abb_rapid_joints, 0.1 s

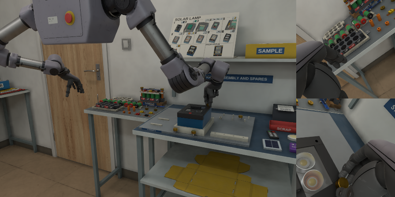R joints 12 28 87 49 -70 -37, 521 -394 128, -1 -1 -100, 83 55 -1, 14, tips 14 33 124, 22 63 125, 5 61 125, -11 40 60, -27 38 55. L joints -53 52 136 1 -46 51, 275 360 178, 0 0 -100, -100 0 0, 96, tips 15 12 123, 26 -105 124, 5 -106 125, -16 -106 122, -40 -102 103. Torso joints 569. Base. Camera -676 -678 451, 85 47 -23, 48 -88 -3
T_ROB_R: MoveAbsJ [12.1,27.9,87.4,48.7,-70.1,-36.5], vmax, fine, tool0;
T_ROB_R: g_MoveTo 13.9;
T_ROB_R: Set_thumb [14.2,32.8,123.8];
T_ROB_R: Set_index [21.9,62.7,125.1];
T_ROB_R: Set_middle [5.0,60.7,125.1];
T_ROB_R: Set_ring [-11.4,40.3,60.3];
T_ROB_R: Set_little [-27.1,37.6,54.6];
T_ROB_L: MoveAbsJ [-52.6,51.5,135.7,0.5,-46.0,51.2], vmax, fine, tool0;
T_ROB_L: g_MoveTo 96.0;
T_ROB_L: Set_thumb [15.0,12.0,123.1];
T_ROB_L: Set_index [25.9,-105.4,124.4];
T_ROB_L: Set_middle [5.0,-106.2,125.3];
T_ROB_L: Set_ring [-16.1,-106.4,121.7];
T_ROB_L: Set_little [-39.7,-102.0,103.2];
Set_torso [568.8];
Set_base [0.0,0.0,0.0];

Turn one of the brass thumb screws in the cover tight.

T_ROB_R: MoveAbsJ [6.6,21.7,94.0,23.9,-63.5,-3.2], vmax, fine, tool0;
T_ROB_R: g_MoveTo 0.6;
T_ROB_R: Set_thumb [16.4,48.4,118.9];
T_ROB_R: Set_index [21.0,54.5,122.6];
T_ROB_R: Set_middle [5.0,52.4,121.7];
T_ROB_R: Set_ring [-11.5,41.3,57.3];
T_ROB_R: Set_little [-27.1,38.6,52.6];
T_ROB_L: MoveAbsJ [-52.7,51.7,135.7,0.3,-45.9,51.5], vmax, fine, tool0;
T_ROB_L: Set_thumb [15.0,11.9,123.1];
Set_base [0.2,0.0,0.0];
